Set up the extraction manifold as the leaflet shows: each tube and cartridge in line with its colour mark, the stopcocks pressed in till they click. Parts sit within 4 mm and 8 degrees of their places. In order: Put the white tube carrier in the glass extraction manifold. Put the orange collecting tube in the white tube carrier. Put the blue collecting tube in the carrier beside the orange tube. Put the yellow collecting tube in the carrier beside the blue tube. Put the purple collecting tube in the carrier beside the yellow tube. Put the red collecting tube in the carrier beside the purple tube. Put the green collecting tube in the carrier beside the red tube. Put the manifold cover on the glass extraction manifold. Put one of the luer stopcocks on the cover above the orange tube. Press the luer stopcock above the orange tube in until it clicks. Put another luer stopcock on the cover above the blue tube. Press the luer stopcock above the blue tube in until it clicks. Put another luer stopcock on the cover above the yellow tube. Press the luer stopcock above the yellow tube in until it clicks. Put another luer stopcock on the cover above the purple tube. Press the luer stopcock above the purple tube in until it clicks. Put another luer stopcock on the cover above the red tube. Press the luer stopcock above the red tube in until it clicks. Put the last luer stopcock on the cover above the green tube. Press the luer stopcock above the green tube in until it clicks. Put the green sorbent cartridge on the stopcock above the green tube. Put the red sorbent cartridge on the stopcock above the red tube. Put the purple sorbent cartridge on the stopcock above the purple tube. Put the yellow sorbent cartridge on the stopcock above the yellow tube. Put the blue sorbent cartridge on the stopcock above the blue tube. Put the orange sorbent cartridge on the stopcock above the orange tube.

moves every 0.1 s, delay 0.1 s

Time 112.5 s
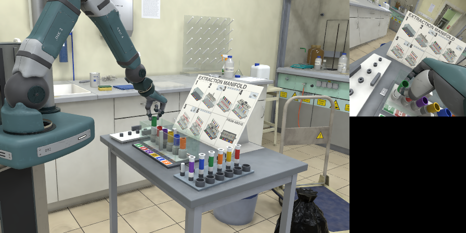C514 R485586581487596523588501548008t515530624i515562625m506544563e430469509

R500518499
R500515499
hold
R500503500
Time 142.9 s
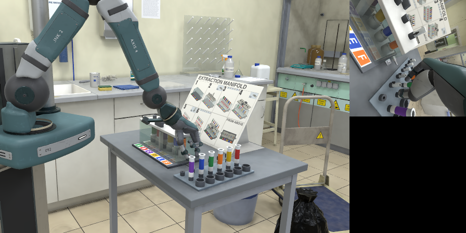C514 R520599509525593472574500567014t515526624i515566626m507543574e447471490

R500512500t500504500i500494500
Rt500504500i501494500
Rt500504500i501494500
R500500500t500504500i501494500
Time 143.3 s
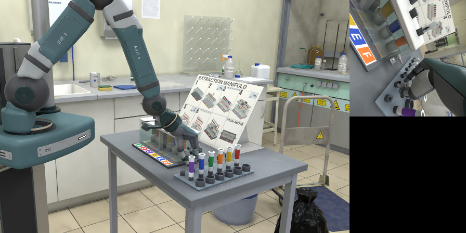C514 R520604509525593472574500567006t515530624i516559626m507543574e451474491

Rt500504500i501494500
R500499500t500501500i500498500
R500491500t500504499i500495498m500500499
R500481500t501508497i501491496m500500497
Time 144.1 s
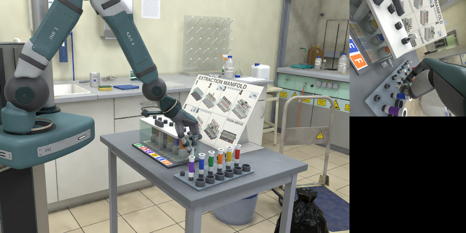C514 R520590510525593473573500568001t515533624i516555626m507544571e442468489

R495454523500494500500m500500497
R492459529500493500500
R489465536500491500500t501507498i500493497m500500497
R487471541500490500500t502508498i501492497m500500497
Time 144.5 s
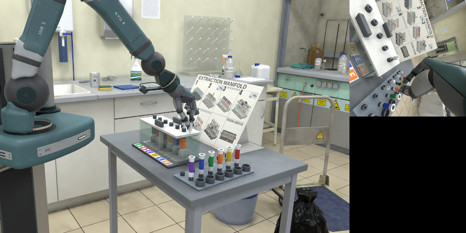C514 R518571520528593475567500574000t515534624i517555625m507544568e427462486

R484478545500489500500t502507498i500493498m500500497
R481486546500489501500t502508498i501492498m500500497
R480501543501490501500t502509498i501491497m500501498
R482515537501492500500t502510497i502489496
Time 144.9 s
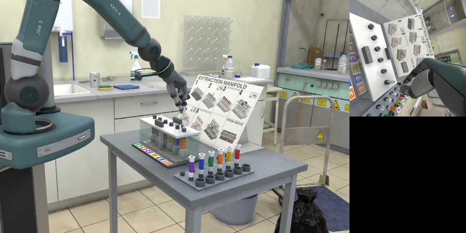C514 R512563538531593479555501584001t515534624i516555626m507544564e421460487

R488522524501494500500m500501499
R493522511i502490496
R497514504t502507498i501494498
Rt501505499i500497499m500500501
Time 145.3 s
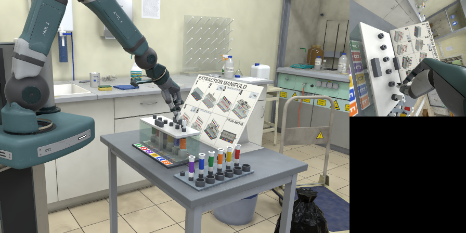C514 R507572546533593481549500587001t515534624i517554625m507545563e425462492

R499500501500500500500m500499502
Rt501504499m500499503
Ri501495498
hold
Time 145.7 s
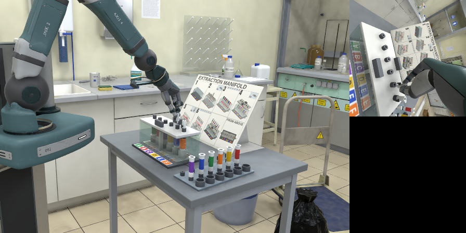C514 R507572547533593482549500587002t515533624i516556626m507544565e425462493

R500500501
R500502502501499499500
R500504503
R500506502
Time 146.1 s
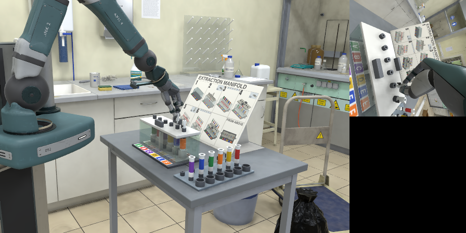C514 R507573547534593482549499587002t515533624i516555625m507544566e426462493

R500508501
R500508500
R500506500
R499503499
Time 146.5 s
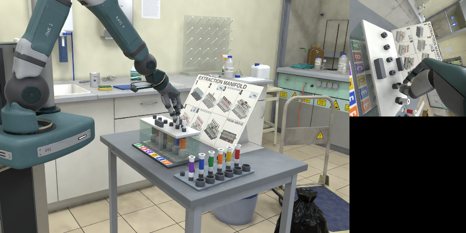C514 R507576548534593482549499587002t515533624i516555625m507544566e427463495

hold
R500500500
hold
Rt500503499i500498499
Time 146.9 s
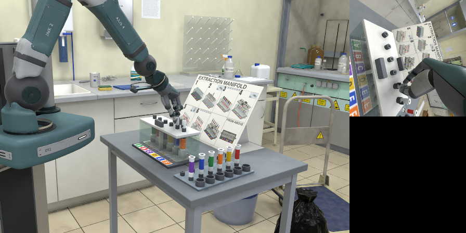C514 R507576548534593482549499587002t515533624i516555625m507544566e428463495

Rt500501500i500501500
Rt500498500i500502500
Rt500495500i500504500
Rt500493500i499509500m500500502
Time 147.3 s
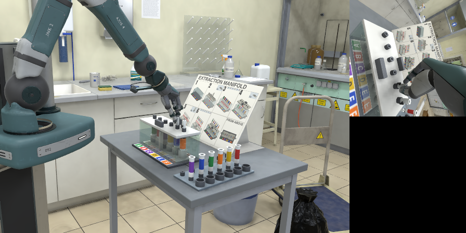C514 R507576548534593482549499587004t515532624i516557625m507544566e428464495

Rt500495500i499508500m500501503
Rt500499500m500501504
Rm499501504
R498501499m499500502
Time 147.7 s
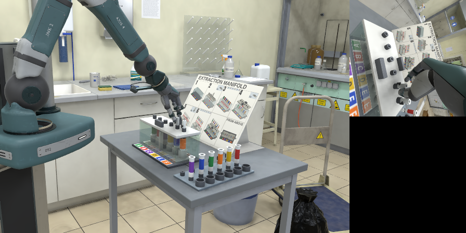C514 R507576548534593482549499587013t515527624i515565625m507545569e428464495

R495503498t500501500m500500502
R493504498500499500500m500500502
R492503499
R492502498
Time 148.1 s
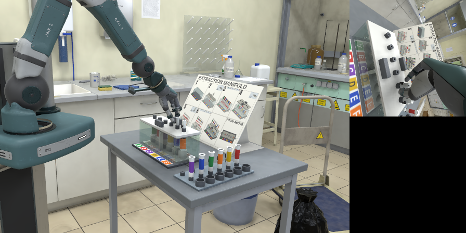C514 R505577547534592483548499588012t515528624i515566625m506545572e427463495

R493501497m500499501
R495500496
R495500495m500499501
R496500494499500501500m500500501
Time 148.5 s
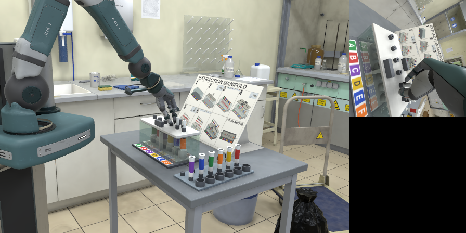C514 R503578546534593483548499588012t515528624i515566625m506544573e426463494

R497500494m500500501
R498500494500501500500
R499500495500501500500
R499499496
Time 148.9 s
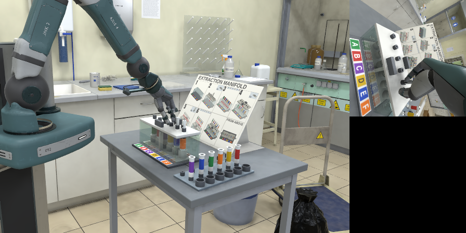C514 R501578544533593482548500588012t515528624i515566625m506544574e425462493

hold
hold
hold
hold
R500501499
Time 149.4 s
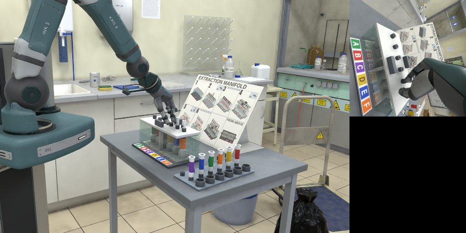C514 R501578543533593482549500587012t515528624i515566625m506544574e424462492

hold
R500500499
hold
hold
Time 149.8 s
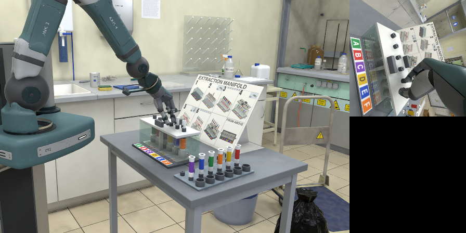C514 R501578543533593482549500587012t515528624i515566625m506544574e424462492

R500498501
R500496502
R500491502
R500488502
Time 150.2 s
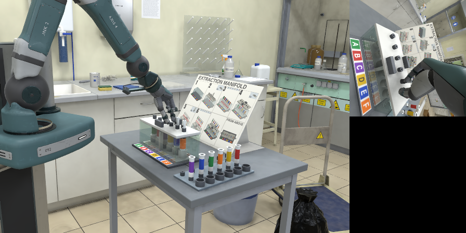C514 R501577543533593482548500587012t515528624i515566625m506544574e424462492

R502487501
R505489500500501500500
R509494499
R510498498500502500500
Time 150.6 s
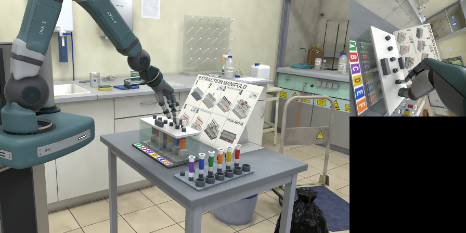C514 R503572543533593482549500587012t515528624i515566625m506544574e422461490

R507502498
R503503499
R501504500
R500505500
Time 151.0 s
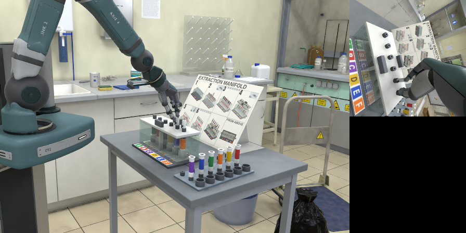C514 R505573543532593481550500586012t515528624i515566625m506544574e423461491

hold
hold
hold
R500505500
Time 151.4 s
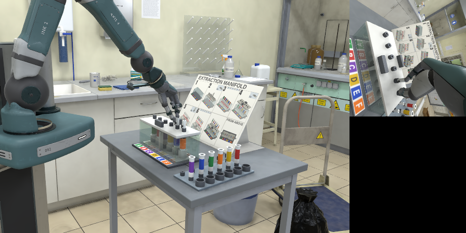C514 R505573543533593481550500586012t515528624i515565625m506544574e424462491

R499508499
R499511499
R499513499
hold
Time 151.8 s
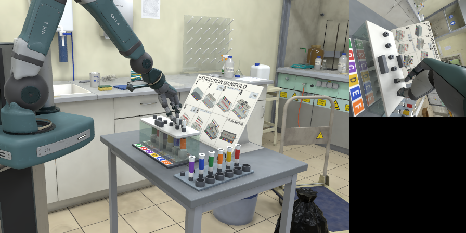C514 R505574543534592482550498586011t515528624i515564625m506544574e424462492

R499512498
Ri500502501
hold
Rt500494500i500510502
R498507497t500493500i500512502
R498502497i500513502
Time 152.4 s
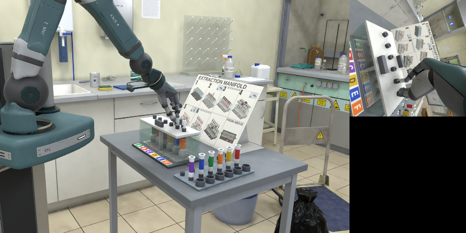C514 R505574543535592483550497586012t515527624i515564625m506544574e425462492

R500497499i501513501
R502491499i501512501
R508487494499502501500
R516488487500505501500i500503500
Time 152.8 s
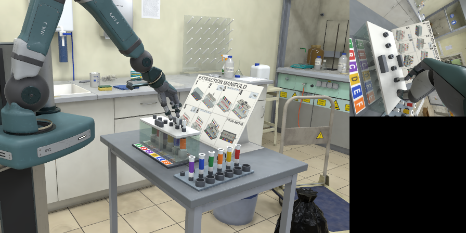C514 R505573542533593481550499586021t515521624i516571626m506544574e423461491

R527499476501509501500i499495499
R534510467501512501500i499494499
R537518461501513501500i499495499
R535523459500513501500i500497500
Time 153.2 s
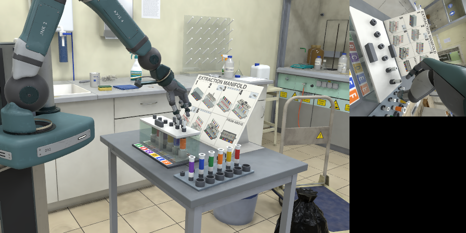C514 R514571534529593478560500580024t515521624i515575626m506544574e426462490

R531528461500511501500
R526532466500510500500
R517531476500507500500
R508526486
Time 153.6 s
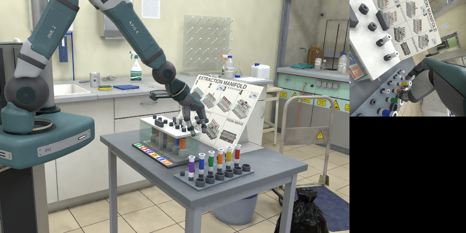C514 R527583519523594475572500569022t515521624i515572626m506544574e439467490

R503515494500501499500
hold
hold
hold
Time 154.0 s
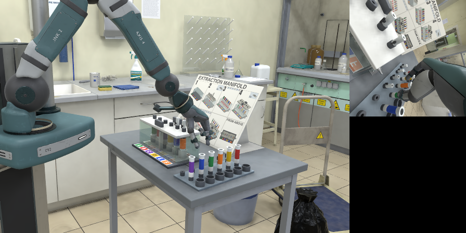C514 R529590515523594474575500567022t515521624i515572626m506544574e445470490

R500509500t500505500i500494500
R500518500
R500524500t500505500i500494500
R500524500t500505500i500494500
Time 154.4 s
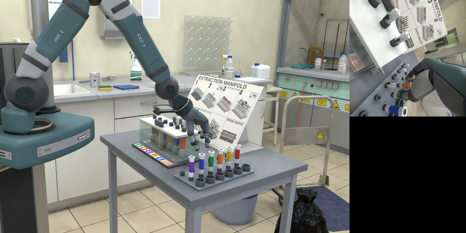C514 R529593515523594474575500567017t515524624i515568626m506544574e447472491

R499523500t500504500i500494500
R499520500t500504500i500494500
R500512500t500505500i501494500
Ri501494500
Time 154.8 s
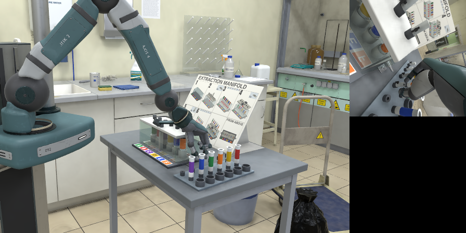C514 R529603515523594474575500567009t515529625i515562626m506544574e454477493

Rt500505500i501494500
Rt500505500i501494500
Rt500502499i500497499
R499499500t500505498i501493497m500500499
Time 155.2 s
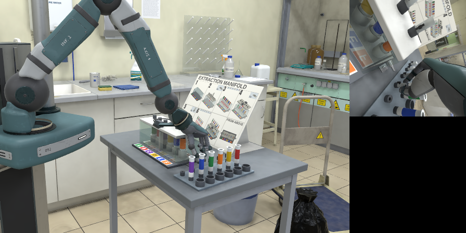C514 R529604515523594474575500567003t515533625i516557627m506544574e454477493

R499492500t501509496i502489495m500500497
R500482500t501511497i502489496
R499470501m500500497
R498461503t500509498i501491497m500500497
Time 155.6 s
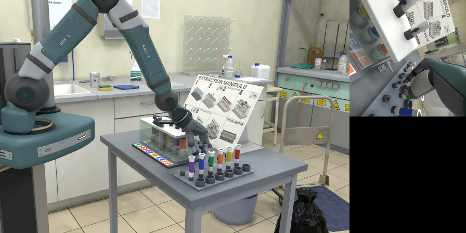C514 R529600515523594474575500567001t515533624i517555625m506544572e452475493

R497454507500498500500t500505499i500494498m500500497
R494452512500497501500t500504499i500495498m500500497
R491454519500496501500m500500497
R487458525500494500500
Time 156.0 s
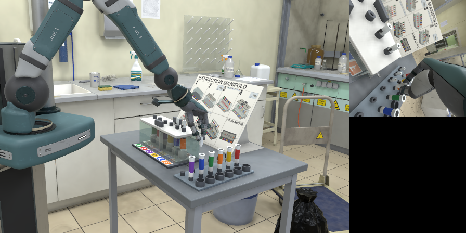C514 R528582518524594475573500568002t515533624i516556626m506544568e439467490

R483464532500492500500
R479470536500491500500
R475478539500490500500t501506498i501494498
R472484541500489500500i501493498m500500499
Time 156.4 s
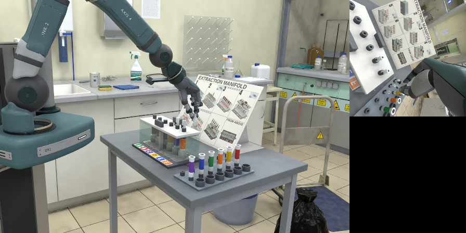C514 R521567530526594477565500576002t515533624i516556625m506544567e428462489

R469491542500489501500t501508498i502492498m500501498
R467498541500489501500i502490497
R469510536500490500500t501509497i502489496m500501498
R473520530501492500500t500510497m500500498
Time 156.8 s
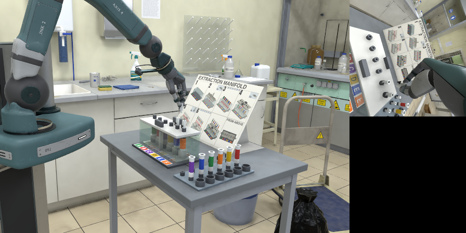C514 R509562547529594481553501585002t516534624i517556626m506545565e422461490

R482524519501495500500
R491522509t501509498i501492497
R496514504500499500500t501508498i501493497
Rt501504499i500496499
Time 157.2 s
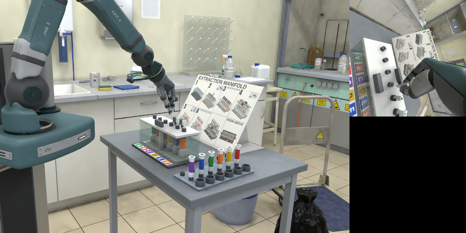C514 R502571555531594485545500589002t515534624i517555626m507545563e424462494

Rm500500502
hold
Ri501494498m500499503
R500502500
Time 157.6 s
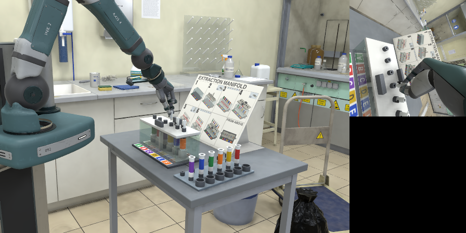C514 R502572556531594485545500589002t516534624i516556626m507545564e425463495

R501504501501500499500
R501506501
R500507500
R500507500
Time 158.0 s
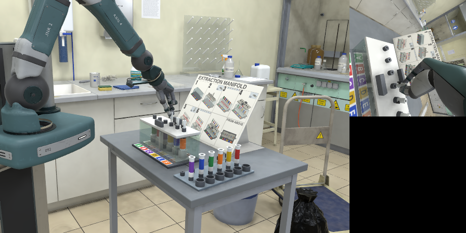C514 R502574556532594485545499589002t516533624i516556626m507544566e425463496

R500507500
hold
hold
hold
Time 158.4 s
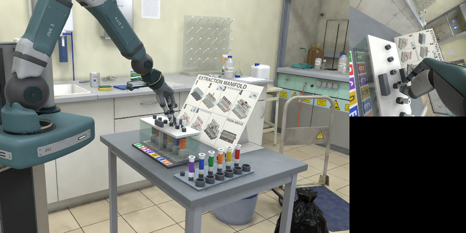C514 R502576556532594485545499589002t516533624i516556626m507544566e427464497

Rt500503499i501496499
Rt500501500i500499500
Rt500499500i500501500
Rt500497500i499503500
